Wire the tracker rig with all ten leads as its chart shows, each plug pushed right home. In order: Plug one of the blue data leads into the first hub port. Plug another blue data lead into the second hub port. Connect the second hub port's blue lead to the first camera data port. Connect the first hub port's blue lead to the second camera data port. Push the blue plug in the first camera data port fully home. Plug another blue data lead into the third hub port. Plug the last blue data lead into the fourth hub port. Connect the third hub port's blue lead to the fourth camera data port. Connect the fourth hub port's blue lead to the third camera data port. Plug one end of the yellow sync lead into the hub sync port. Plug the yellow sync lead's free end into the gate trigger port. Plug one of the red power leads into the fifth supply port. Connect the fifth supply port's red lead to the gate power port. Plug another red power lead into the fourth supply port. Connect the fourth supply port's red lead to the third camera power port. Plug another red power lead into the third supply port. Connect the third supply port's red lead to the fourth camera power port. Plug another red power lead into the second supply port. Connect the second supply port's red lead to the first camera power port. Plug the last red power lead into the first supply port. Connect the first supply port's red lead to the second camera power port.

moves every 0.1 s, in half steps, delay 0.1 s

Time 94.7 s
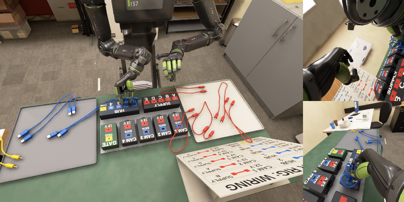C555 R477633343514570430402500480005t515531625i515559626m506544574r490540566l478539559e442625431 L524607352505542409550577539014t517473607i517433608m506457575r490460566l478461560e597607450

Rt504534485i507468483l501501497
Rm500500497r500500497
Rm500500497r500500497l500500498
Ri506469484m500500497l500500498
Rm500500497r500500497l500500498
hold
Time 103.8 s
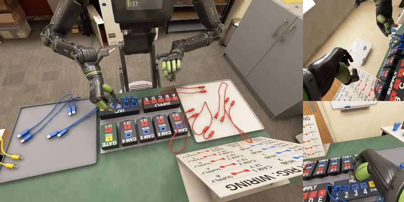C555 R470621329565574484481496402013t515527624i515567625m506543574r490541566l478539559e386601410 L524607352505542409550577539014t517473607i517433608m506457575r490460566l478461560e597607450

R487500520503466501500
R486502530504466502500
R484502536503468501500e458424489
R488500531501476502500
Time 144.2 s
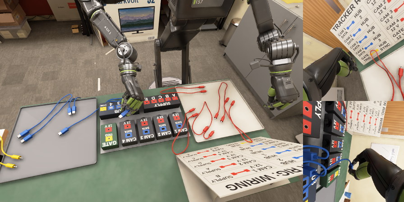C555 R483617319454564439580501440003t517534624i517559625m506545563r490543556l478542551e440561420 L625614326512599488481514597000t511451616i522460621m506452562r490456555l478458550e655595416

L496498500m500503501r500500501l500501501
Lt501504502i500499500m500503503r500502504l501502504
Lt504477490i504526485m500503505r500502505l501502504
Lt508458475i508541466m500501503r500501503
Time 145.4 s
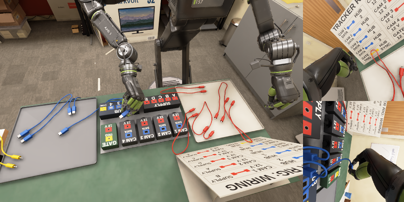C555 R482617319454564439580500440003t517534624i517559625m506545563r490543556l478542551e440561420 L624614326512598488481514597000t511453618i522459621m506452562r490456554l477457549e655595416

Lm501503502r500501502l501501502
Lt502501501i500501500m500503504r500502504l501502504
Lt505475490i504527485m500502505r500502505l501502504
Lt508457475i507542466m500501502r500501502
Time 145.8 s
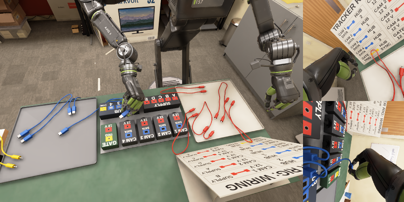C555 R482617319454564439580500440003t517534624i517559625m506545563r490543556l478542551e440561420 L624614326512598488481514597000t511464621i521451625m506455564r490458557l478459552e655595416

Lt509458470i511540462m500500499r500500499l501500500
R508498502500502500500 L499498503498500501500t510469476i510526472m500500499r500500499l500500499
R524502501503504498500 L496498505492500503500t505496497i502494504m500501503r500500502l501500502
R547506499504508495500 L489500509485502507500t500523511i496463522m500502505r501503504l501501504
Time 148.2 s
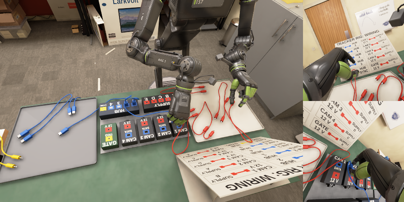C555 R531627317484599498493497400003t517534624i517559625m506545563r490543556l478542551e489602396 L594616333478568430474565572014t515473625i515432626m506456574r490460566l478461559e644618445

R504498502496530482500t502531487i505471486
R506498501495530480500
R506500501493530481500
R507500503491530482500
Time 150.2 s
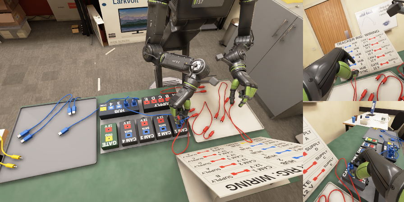C555 R537629317514580441405495470003t511534624i516558625m506545563r490543556l478542551e507616409 L594616333478568430474565572014t515473625i515432626m506456574r490460566l478461559e644618445

R504498502486518497500
R502500503492512498500
hold
R499498503500502500500
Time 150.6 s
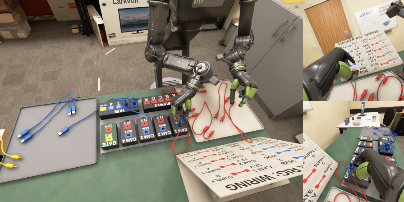C555 R538629317510575435402495479003t511534624i516558625m506545563r490543556l478542551e510616410 L594616333478568430474565572014t515473625i515432626m506456574r490460566l478461559e644618445

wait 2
R501498502
L499496503
L499490510498502497500
L495482519494504494500
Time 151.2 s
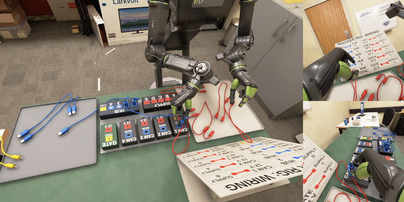C555 R538629317510575435402495480003t511534624i516558625m506545563r490543556l478542551e510616410 L594615334478568430474565572014t515473625i515432626m506456574r490460566l478461559e644618445

L494476528489504490500
L492470536482502486500
L492472536478500480500
L491478531476498480500
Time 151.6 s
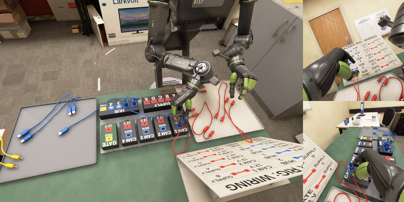C555 R538629317510575435402495480003t511534624i516558625m506545563r490543556l478542551e510616410 L593610340483563424482574565014t515473625i515432626m506456574r490460566l478461559e645619449

L491482527476498480500
L491486527476498480500
L491486531475500483500
L492488533478500483500e500504531
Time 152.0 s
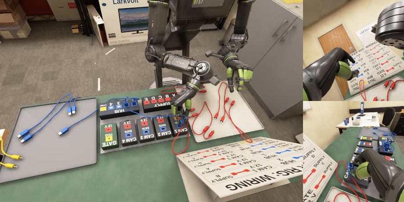C555 R538629317510575435402495480003t511534624i516558625m506545563r490543556l478542551e510616410 L592606345493550414494586550014t515473625i515432626m506456574r490460566l478461559e642621456

L495490529482500486500
L495492522486500490500
L496494512
hold
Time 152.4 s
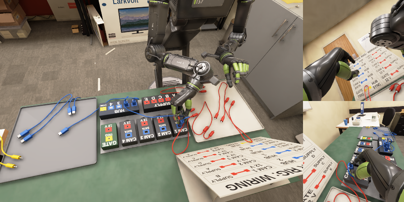C555 R538629317510575435402495480003t511534624i516558625m506545563r490543556l478542551e510616410 L590604351497540408503592540014t515473625i515432626m506456574r490460566l478461559e642622462

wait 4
R498498501
hold
hold
hold
R500498500510500496500
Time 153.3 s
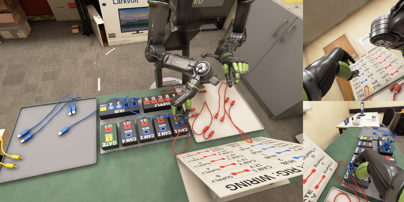C555 R538629317510575435402495480003t511534624i516558625m506545563r490543556l478542551e510616410 L590604351497540408502592540014t515473625i515432626m506456574r490460566l478461559e642622462

R500498500520502495500
R499498498525502494500
R500500500524502492500
R498498501514502496500
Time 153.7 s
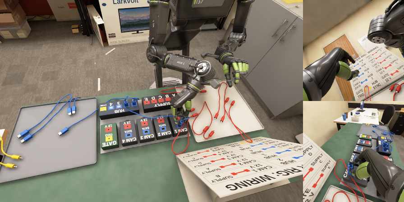C555 R538629317512582445402500480003t511534624i516558625m506545563r490543556l478542551e513615407 L590604351497540408502592540014t515473625i515432626m506456574r490460566l478461559e642622462

hold
hold
R501496502
hold
hold
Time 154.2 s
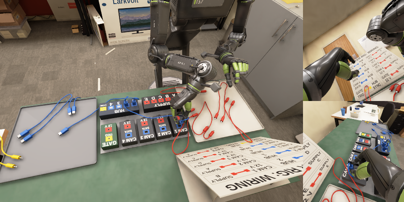C555 R537629317513586450402503481003t511534624i516558625m506545563r490543556l478542551e514614405 L590604351497540408502592540014t515473625i515432626m506456574r490460566l478461559e642622462

R501500502497500499500
R499504503493500500500
R498508504487500501500
R500510504487498501500
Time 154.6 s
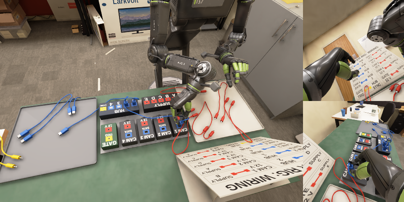C555 R537630317513584447402503481003t511534624i516558625m506545563r490543556l478542551e514614406 L590604351497540408502592540014t515473625i515432626m506456574r490460566l478461559e642622462

R500510504491498501500
R499508503495500503500
R499510503
R499510503499500503500
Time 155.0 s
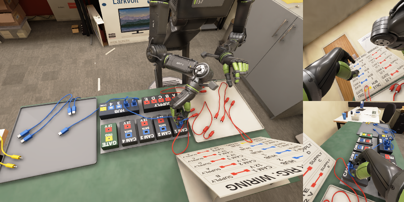C555 R538632317512580441402500480003t512534624i516558625m506545563r490543556l478542551e512616409 L590604351497540408502592540014t515473625i515432626m506456574r490460566l478461559e642622462

R499510503
R497512502
hold
R498510501
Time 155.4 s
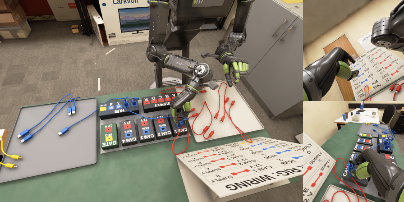C555 R538632317511580441402499480003t513533624i516558625m506545563r490543556l478542551e512616409 L590604351497540408502592540014t515473625i515432626m506456574r490460566l478461559e642622462

hold
hold
R497502499
R497494499503500498500
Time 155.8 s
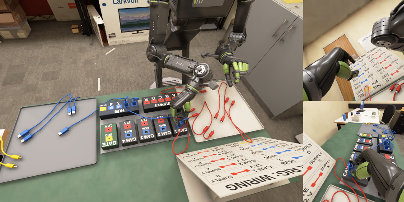C555 R538632318511580441402499480003t513533624i516558625m506545563r490543556l478542551e512616409 L590604351497540408502592540014t515473625i515432626m506456574r490460566l478461559e642622462

R497486499501500497500e495496491
R498482501500500496500
R501486502
R501492502
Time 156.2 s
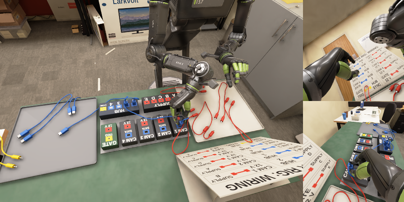C555 R537630317513580441402502480003t512534624i516558625m506545563r490543556l478542551e511616408 L590604350497540408502592540014t515473625i515432626m506456574r490460566l478461559e642622462

hold
hold
R499496503499498498500 L491492505499498494500
R498496504499496494500 L480484510500494488500
R498498504500496496500 L467474516500490481500
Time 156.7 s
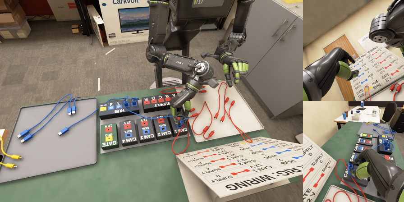C555 R538630317514580441402502479003t512534624i516558625m506545563r490543556l478542551e511616408 L590604351498540408504592539014t515473625i515432626m506456574r490460566l478461559e641622462

R498498504499498498500 L458470519501488478500
R499496503 L464472518502488480500
L475480513500492486500
L488488507500496493500
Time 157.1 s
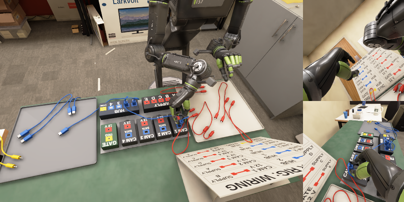C555 R537630318517579441403504478003t512534624i516558625m506545563r490543556l478542551e510616409 L582598354513540409515590541014t515473625i515432626m506456574r490460566l478461559e631624460

hold
L501498502
hold
hold
R499502503
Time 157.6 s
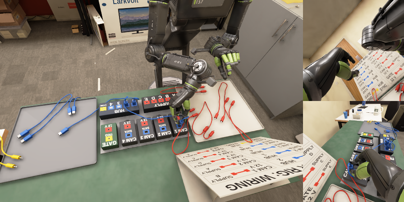C555 R537630318517579441403504478003t512534624i516558625m506545563r490543556l478542551e510616409 L581597355515540409516590542014t515473625i515432626m506456574r490460566l478461559e630624460

R500506504498500501500
R500510504497500502500
R503512505498500504500
R503512505
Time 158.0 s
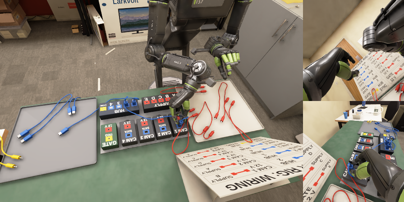C555 R537631318516579440403503478003t512534624i516558625m506545563r490543556l478542551e510617410 L581597355515540409516590542014t515473625i515432626m506456574r490460566l478461559e631624460

R502512503501498502500
R502514503502498503500
R500514504
hold
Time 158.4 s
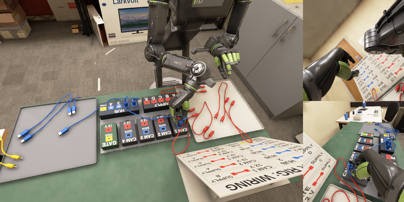C555 R537632318515578439403500477003t513534624i516558625m506545563r490543556l478542551e510617411 L581597355515539409516590541014t515473625i515432626m506456574r490460566l478461559e631624460

hold
R501514502
hold
hold
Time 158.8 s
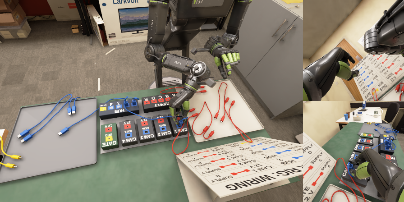C555 R537632318515578439403500477003t513534624i516558625m506545563r490543556l478542551e510617411 L581597355515539409516590541014t515473625i515432626m506456574r490460566l478461559e631624460

R501506502503500498500
R501498502
R503490501501500497500
R503484501500500496500
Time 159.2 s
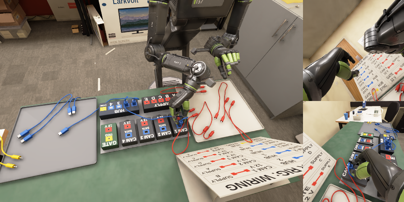C555 R537632318515579440403501477003t512534624i516558625m506545563r490543556l478542551e510617411 L581597355515539409516590542014t515473625i515432626m506456574r490460566l478461559e631624460

R501486502
hold
hold
hold
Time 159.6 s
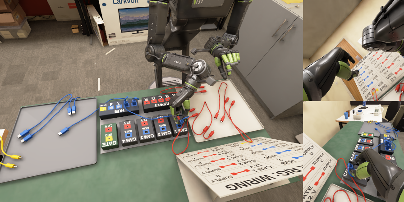C555 R537630318517578440403503477003t512534624i516558625m506545563r490543556l478542551e510617411 L581597355515539409516590542014t515473625i515432626m506456574r490460566l478461559e631624460

R499500498e487496494
R498504497497498499500e480494494
R496508498496498500500e479496497
R497512499e483498499
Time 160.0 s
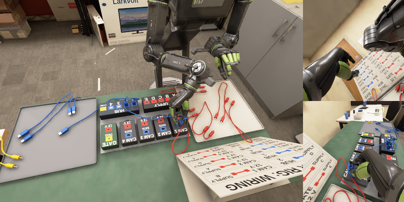C555 R537631317518578439403503476003t512534624i516558625m506545563r490543556l478542551e508616410 L581597354515540409516590542014t515473625i515432626m506456574r490460566l478461559e631624460

R500512500498498501500e490498499
R501512502499498503500e497500502
R499514503e499502503
R499514503
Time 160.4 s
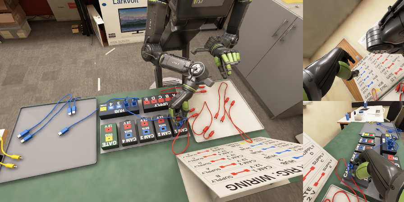C555 R537632317517576438403501475003t512533624i516558625m506545563r490543556l478542551e506616409 L581597355515539409516590541014t515473625i515432626m506456574r490460566l478461559e631624460

R501514502503500501500
hold
hold
hold
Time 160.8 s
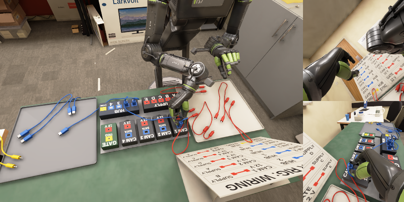C555 R537632317517576437403501475003t513533624i516558625m506545563r490543556l478542551e505616410 L581597355515539409516590541014t515473625i515432626m506456574r490460566l478461559e631624460

R500506500
R500498500503500498500
R500490500502500496500
R500484500
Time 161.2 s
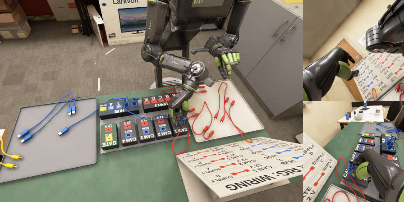C555 R537632317518577439403502475003t512534624i516558625m506545563r490543556l478542551e506616409 L581597355515539409516590542014t515473625i515432626m506456574r490460566l478461559e631624460

R500486500499500498500
R501492502
hold
hold
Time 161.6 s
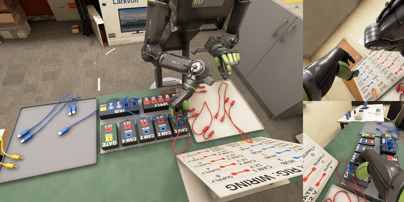C555 R537630317519577438403504475003t512534624i516558625m506545563r490543556l478542551e506615409 L581597355515539409516590542014t515473625i515432626m506456574r490460566l478461559e631624460

R502500503
R505504504498500501500
R505508504
R503510505499500503500
R503512505500500504500
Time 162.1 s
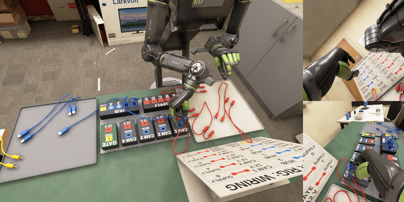C555 R537631317518576438403503475003t512534624i516558625m506545563r490543556l478542551e506616410 L581597355515540409516590542014t515473625i515432626m506456574r490460566l478461559e631624460

R502510503
R500508504499500503500
R500510504
R501510502
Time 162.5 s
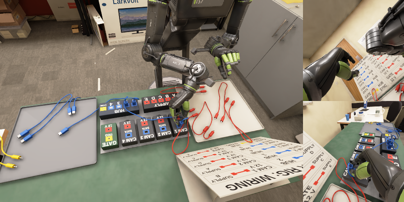C555 R538632318516576437403500475003t513534624i516558625m506545563r490543556l478542551e506616410 L581597355515539409516590542014t515473625i515432626m506456574r490460566l478461559e631624460

hold
hold
R501512502503500501500
R501516502
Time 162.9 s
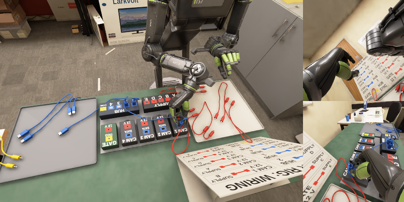C555 R538632318516576437403500475003t513533624i516558625m506545563r490543556l478542551e506616410 L581597355515539409516590541014t515473625i515432626m506456574r490460566l478461559e631624460

hold
hold
R500504500
R500494500503500498500
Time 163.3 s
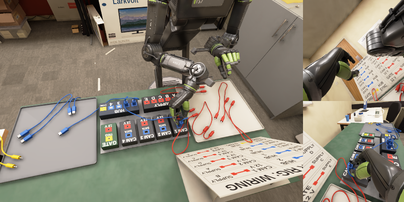C555 R538633318516576437403500475003t514533625i516558625m506545563r490543556l478542551e506616410 L581597355515539409516590541014t515473625i515432626m506456574r490460566l478461559e631624460

R502486499502500496500
R502480499500500496500e493496493
R501482502
hold
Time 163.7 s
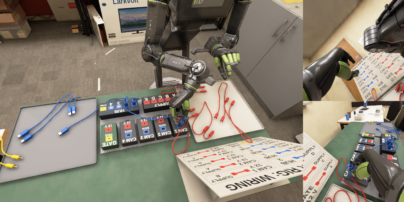C555 R538630317518576438403502475003t512534624i516558625m506545563r490543556l478542551e506616409 L581597354515540409516590542014t515473625i515432626m506456574r490460566l478461559e631624460

hold
hold
R503498501502514499500
R504498502504530500500
